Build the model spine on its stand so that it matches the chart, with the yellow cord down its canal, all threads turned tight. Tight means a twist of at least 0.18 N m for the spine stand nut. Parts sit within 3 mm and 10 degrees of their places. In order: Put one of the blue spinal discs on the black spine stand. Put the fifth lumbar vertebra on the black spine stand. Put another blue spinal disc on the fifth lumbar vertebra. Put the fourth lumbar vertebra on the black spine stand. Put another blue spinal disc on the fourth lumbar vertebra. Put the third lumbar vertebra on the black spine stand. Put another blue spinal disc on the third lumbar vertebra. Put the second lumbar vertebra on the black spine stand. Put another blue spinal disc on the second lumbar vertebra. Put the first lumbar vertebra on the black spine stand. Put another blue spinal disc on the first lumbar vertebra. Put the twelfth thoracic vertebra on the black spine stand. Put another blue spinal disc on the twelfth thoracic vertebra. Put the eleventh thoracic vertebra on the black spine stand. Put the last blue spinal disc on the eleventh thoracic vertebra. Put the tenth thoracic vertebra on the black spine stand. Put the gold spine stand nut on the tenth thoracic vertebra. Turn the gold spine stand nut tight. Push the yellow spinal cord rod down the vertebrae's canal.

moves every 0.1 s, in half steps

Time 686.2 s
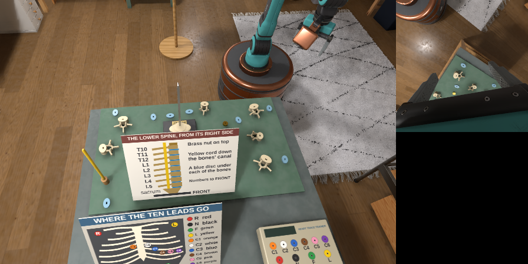C557 R629668465500600500581500441110

R503502501
R503494501
R504482500
R504456500
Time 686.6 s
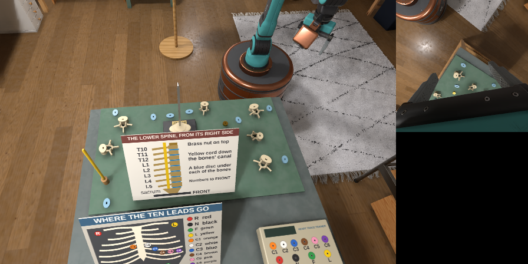C557 R629666465500600500580499441110

R504430500
R504416500
R504416500
R504432500
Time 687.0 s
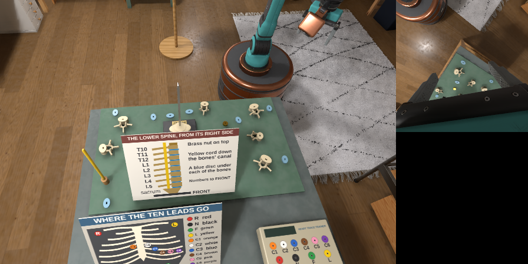C557 R629653465500600500580499441110

R504452500
R504472500
hold
hold
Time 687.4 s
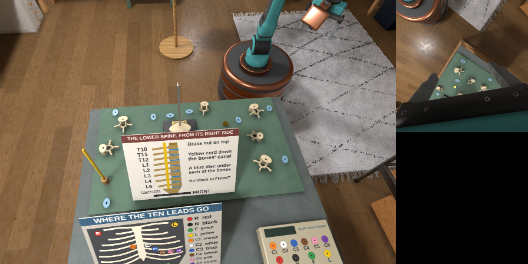C557 R629648465500600500581499441110

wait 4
R506502499
R506504499
hold
hold
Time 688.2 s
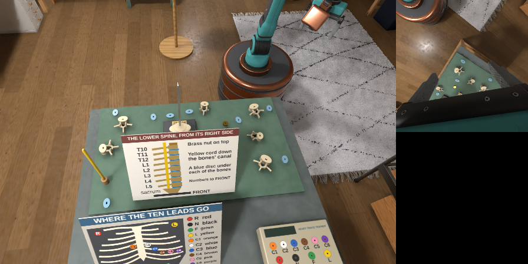C557 R629648465500600500581500441110

R504502500
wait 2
B501500500
B503498500
B507495500
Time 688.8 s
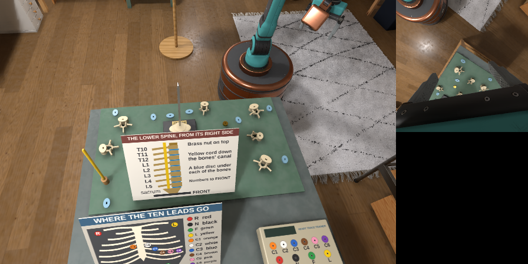C557 R629648465500600500580500441110

B512492501
B517489501
B522487501
R504502500 B525485500
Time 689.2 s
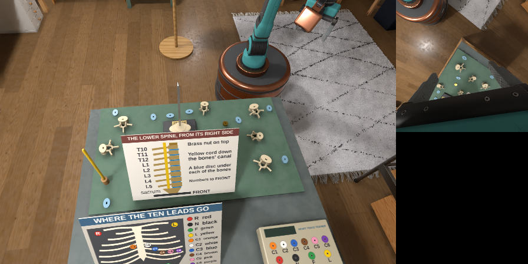C557 R621648462500600500580499441110

B529482501
B532480500
B537477500
B540475500
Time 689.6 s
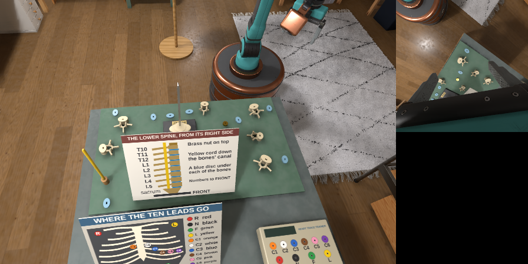C557 R607648456500600500580499441110

B544473500
B547471500
B551469500
B551469500
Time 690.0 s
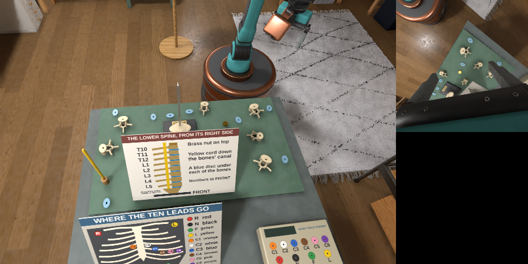C557 R590648448499600500581500441110

B555466499
B558464499
B561462499
B563461499
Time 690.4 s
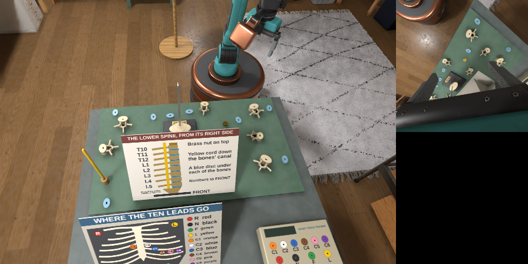C557 R561649437500600500580500441110

B565460500
B567459500
B568458500
B569457499
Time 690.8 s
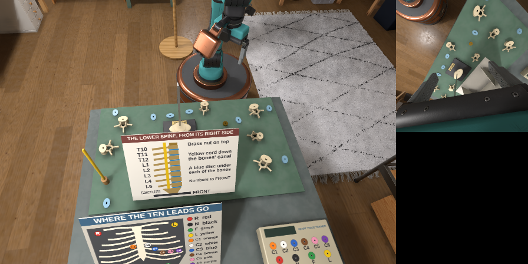C557 R532649426500600500580500441110

B569457500
B570457500
B570457500
B571457500
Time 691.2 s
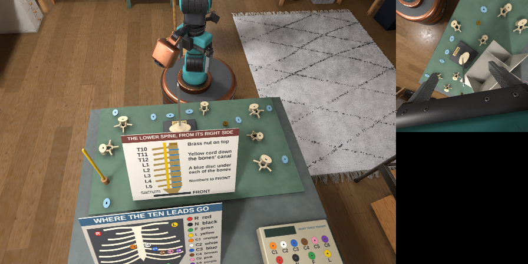C557 R502649413500600500580500441110

B570457500
B570457500
B569457499
B568458500
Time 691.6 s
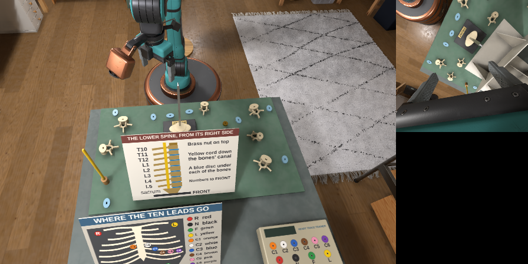C557 R471649401500600500580500440110

B566459500
B564460500
B562461499
B561463500
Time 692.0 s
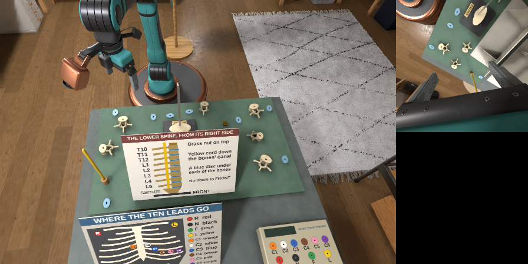C557 R444649390500600500580500440110

B559464500
B556466500
B552467500
B549470500
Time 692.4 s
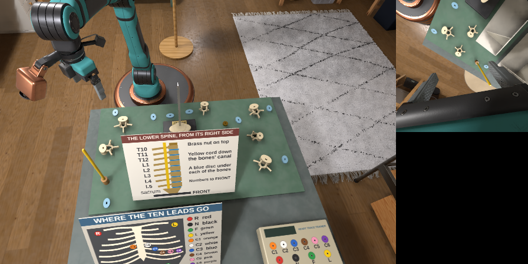C557 R420649381500600500580500440110

B546471500
B543474500
B540475500
B536478500
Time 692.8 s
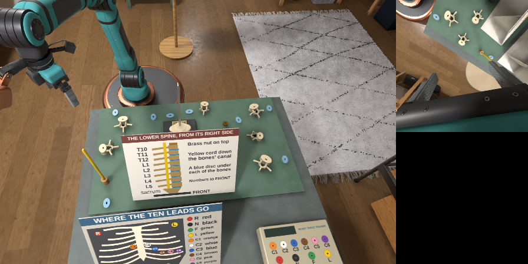C557 R402649373500600500580500440110

B532480500
B528483500
B524485500
B520488500
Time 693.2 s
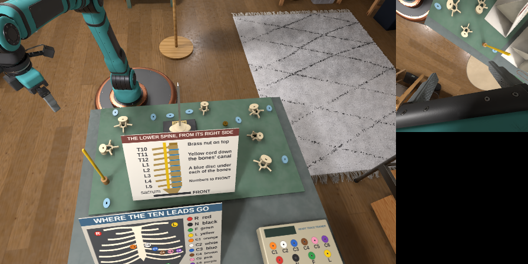C557 R390649369500600500580500440110

B515491500
B511493500
B507496500
hold
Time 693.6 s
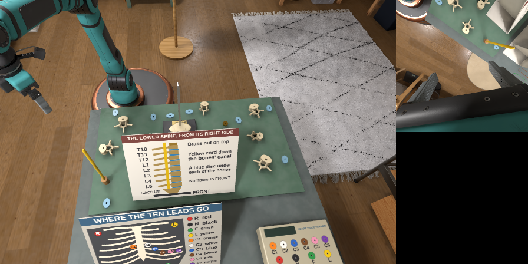C557 R385649367500600500580500440110

hold
hold
hold
hold
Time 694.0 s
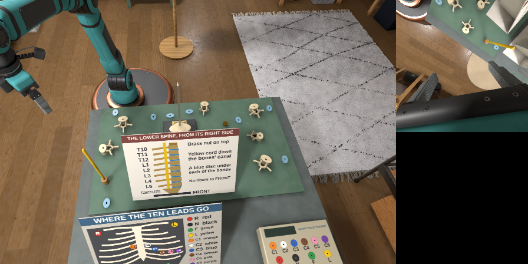C557 R385649367500600500580500440110

hold
R503496507500494500460
R510498513502484499460
R522510525504466498460
R536526536505446498473
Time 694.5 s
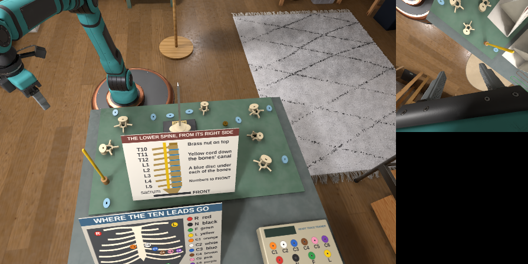C557 R387649368501600501584500447065

R551546549507426497500
R562560560509410496500
R567570566510400498500
R570576567513396499500
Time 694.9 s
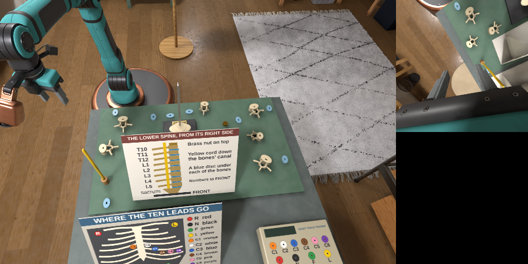C557 R396658376500600506599500490056

R570576567512394501500
R570578567512394501500
R570576567511394504500
R572576566511394506500
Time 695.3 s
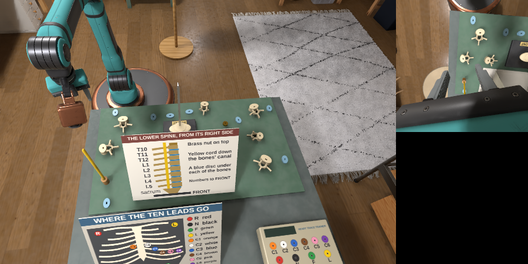C557 R407671387493599511588500548056

R573576564510394507500
R574576563508394507500
R575576560506394508500
R577576559505396511500
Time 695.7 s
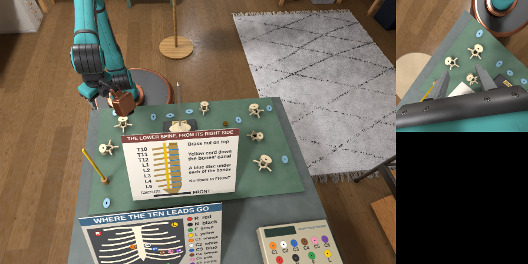C557 R419684397482598508544500590056

R578574557503396512500
R582576555503396512500
R585574556500394511500
R588576555499394512500
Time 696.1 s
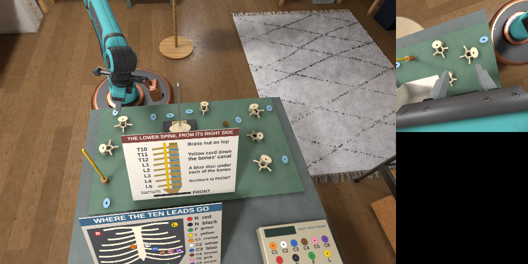C557 R432697406473596497486500599056

R594576552496394511500
R597574550493394510500
R601576549493394508500
R605576549492394506500
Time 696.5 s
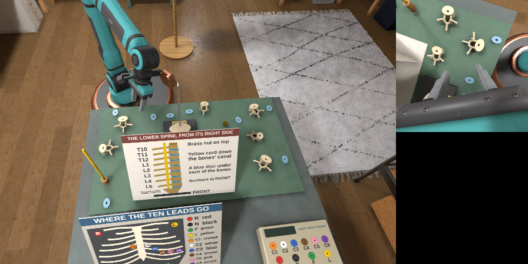C557 R446708413473594480438499579056

R609578547491396504500
R611580546490398502500
R607576544489406500500
R599572539491416500500
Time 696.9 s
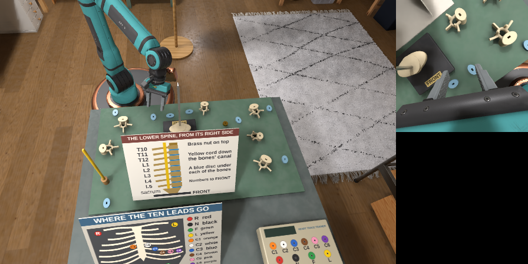C557 R465723421489592461403499524056

R583564533493432499500
R564558524495448498500
R541544517497466497500
R524530509498482496500
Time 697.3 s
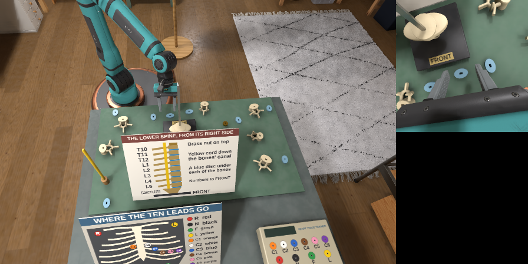C557 R477733425503590457400499491056

R510516507499492498500
hold
R501500502
hold
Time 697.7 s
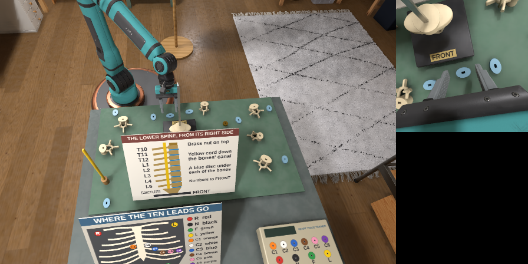C557 R478736426505590456401500487056

hold
hold
hold
R497494503
R495492504
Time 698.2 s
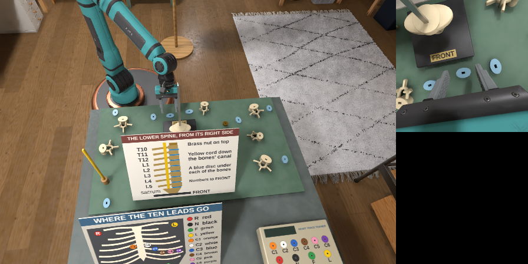C557 R478735426505590457401500487056

hold
hold
hold
R501512502500502500500
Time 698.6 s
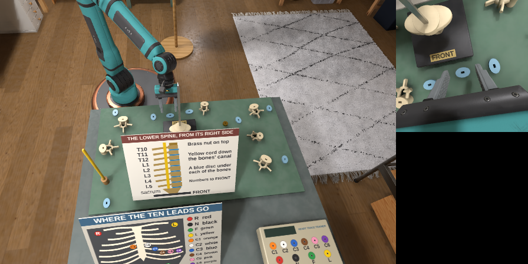C557 R478735426505590457401500487056

R503526501
R504542500
R503548501500502500500
R501544502
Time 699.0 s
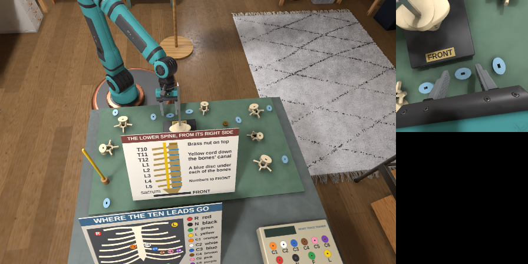C557 R478742425505590457401500489056

R499532503
R501516502
R499506503
hold
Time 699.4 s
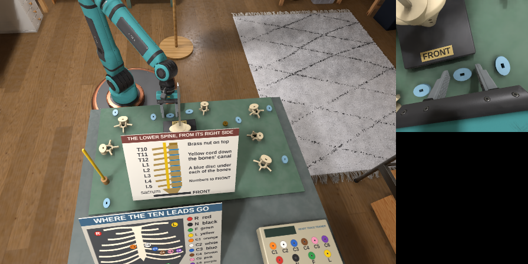C557 R478745425505590457401500489056

hold
hold
R499498503500500500480
hold
hold
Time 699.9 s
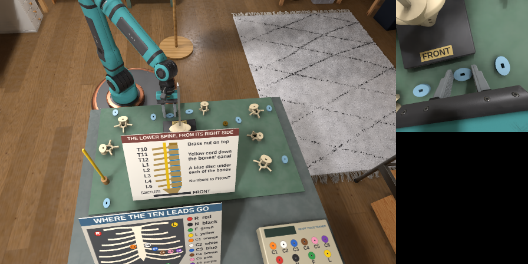C557 R478745425505590457401500489040

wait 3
R501496502
R501486502
R501472502
R500444500
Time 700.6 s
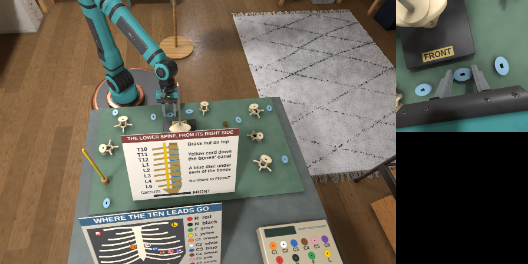C557 R478743425505590457401500489040

R503416497
R508382488
R513360481
R518342472
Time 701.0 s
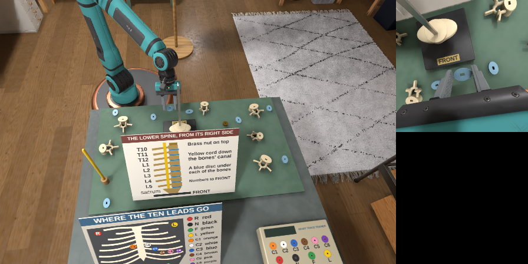C557 R480725423505590457401500489040

R521336469
R523336463
R525336462
R526338460
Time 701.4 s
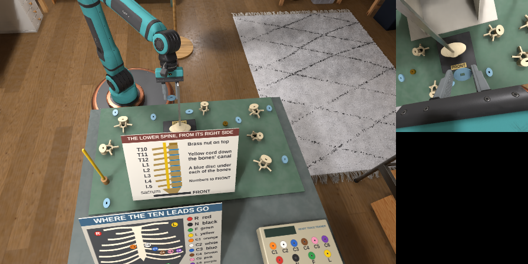C557 R483698417505590457401500489040

R526338460
R527340462
R526344464
R523358468
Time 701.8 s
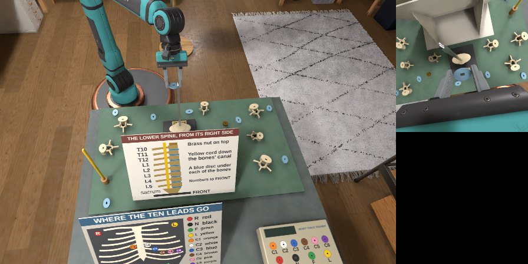C557 R488673411505590457401500489040

R520376471
R514400478
R511422482
R508448488
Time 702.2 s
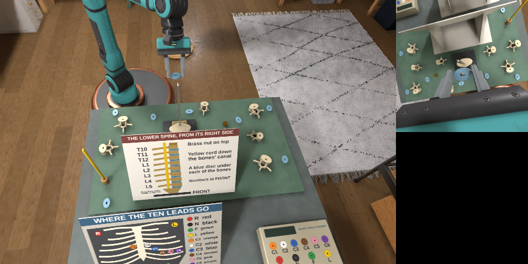C557 R490657407505590457401500489040

R507472490
R503488497
hold
hold
hold
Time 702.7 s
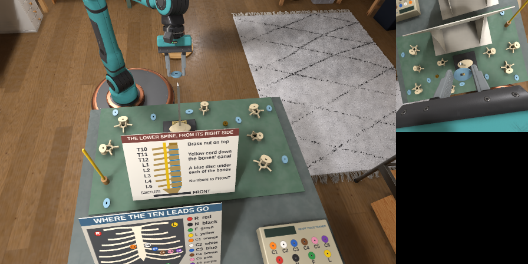C557 R491655406505590457401500489040

hold
R503500497502498499500
R505502487503498501500
R506506475504498500500
R508508470507500501500
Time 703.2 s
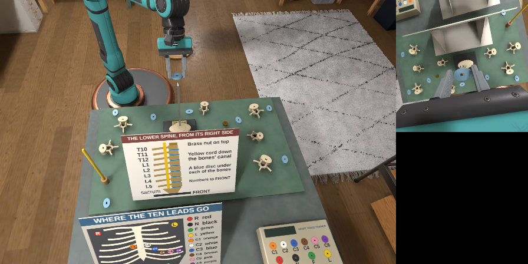C557 R492655403505591459401500488040

R506506473
R504504480
R503502492
R502504499500498500500
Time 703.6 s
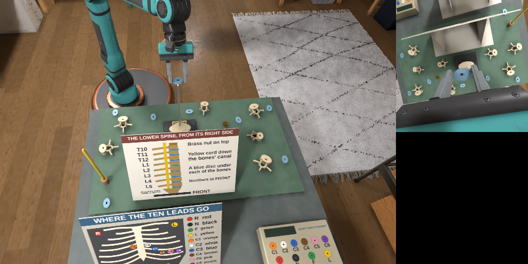C557 R492656400505592461401500488040

R501510502
R499512503
R499516503
R499518503
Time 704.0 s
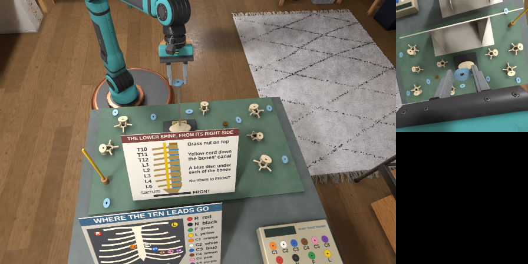C557 R492659399505592461401500487040

R499524503
R499530503
R499536503496500500500
R500544504491500500500
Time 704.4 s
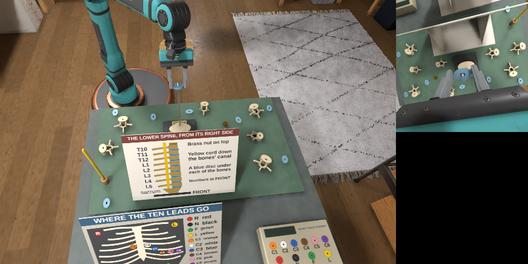C557 R492664400505592460401500487040

R500560504490500498500
R500574504
R500588504
R499594503
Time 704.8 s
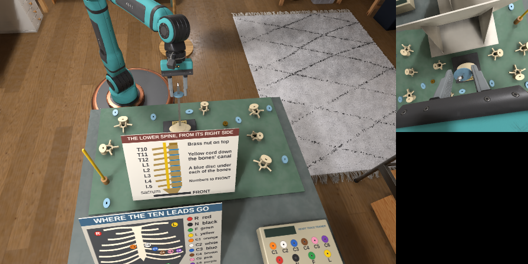C557 R492677400506590456401500487040

R499598503
R499596503
R500596504
R500596504
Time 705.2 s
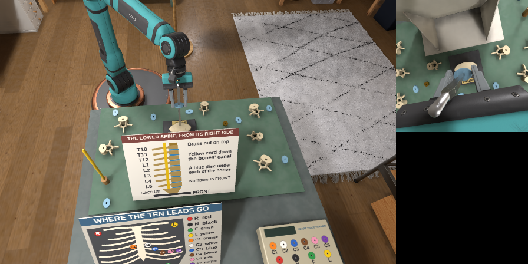C557 R492691400506590457401500487040

R500598504
R499598503502500499500
R499598503
R499596503
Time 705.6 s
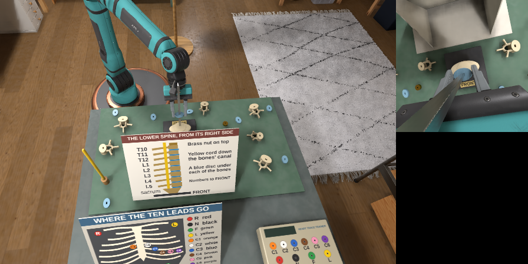C557 R492709400506590457401501488040

R500592504
R500586504
R500570504
R499552503
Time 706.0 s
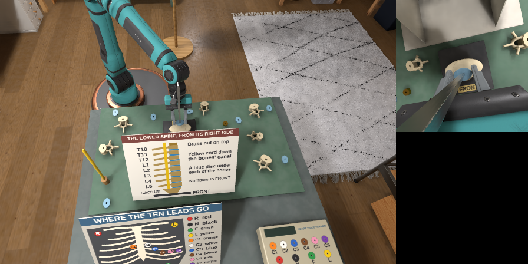C557 R492723400506590457401501488040

R499532503
R499516503
hold
hold
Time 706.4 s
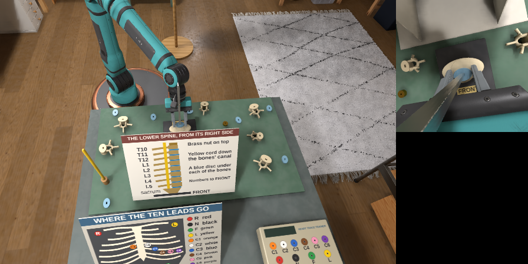C557 R492727400506590457401501487040

hold
R501498502500500500527
hold
hold
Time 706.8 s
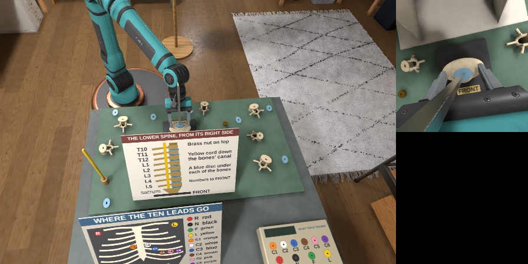C557 R492727400506590457401501487067

hold
R500498504
R498494510
R497490519
R494478536
R491468552
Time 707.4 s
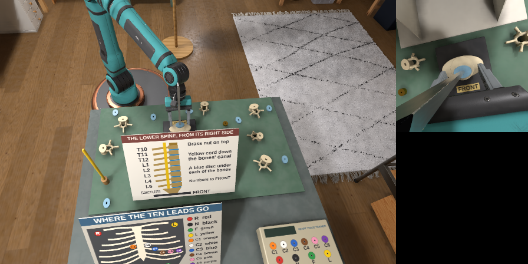C557 R492726401506590457401501487067

R488460567
R487454574
R490458566494500501500
R497472547
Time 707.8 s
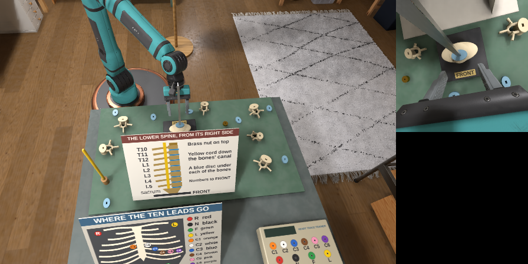C557 R490720412506590458401501487067

R518484525498504501500
R543494507500508500500
R577504485500516500500
R607510469500520500500
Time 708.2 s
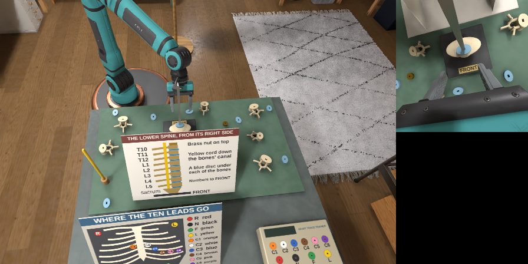C557 R495718414504590457400501491067

R628516453500526500500
R639518444500528500500
R642522436502528499500
R642522431502528499500
